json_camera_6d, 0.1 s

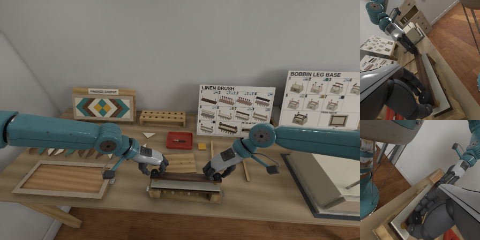R 138 204 521, 0 74 67, -99 8 -9, 30, tips 15 24 124, 21 70 126, 4 70 126. L -96 194 533, -1 74 68, -99 10 -12, 31, tips 15 -24 124, 21 -69 126, 4 -70 126. Base. Camera 1425, 0 -74 -67
{"right": {"position": [0.138, 0.204, 0.521], "rotation": [0.126, 0.669, -0.733, -0.992, 0.085, -0.093], "gripper": 0.030, "thumb": [0.015, 0.024, 0.124], "index": [0.021, 0.070, 0.126], "middle": [0.004, 0.070, 0.126]}, "left": {"position": [-0.096, 0.194, 0.533], "rotation": [0.160, 0.669, -0.726, -0.987, 0.100, -0.125], "gripper": 0.031, "thumb": [0.015, -0.024, 0.124], "index": [0.021, -0.069, 0.126], "middle": [0.004, -0.070, 0.126]}, "base": [0.000, 0.000, 0.000]}

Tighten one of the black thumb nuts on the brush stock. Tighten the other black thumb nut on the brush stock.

{"right": {"position": [0.138, 0.204, 0.521], "rotation": [0.394, 0.619, -0.679, -0.919, 0.266, -0.291], "gripper": 0.031, "thumb": [0.014, 0.024, 0.124], "index": [0.020, 0.069, 0.126], "middle": [0.004, 0.070, 0.126]}, "left": {"position": [-0.095, 0.195, 0.533], "rotation": [0.426, 0.611, -0.667, -0.905, 0.286, -0.316], "gripper": 0.031, "thumb": [0.015, -0.023, 0.124], "index": [0.021, -0.070, 0.125], "middle": [0.004, -0.070, 0.126]}, "base": [0.000, 0.000, 0.000]}
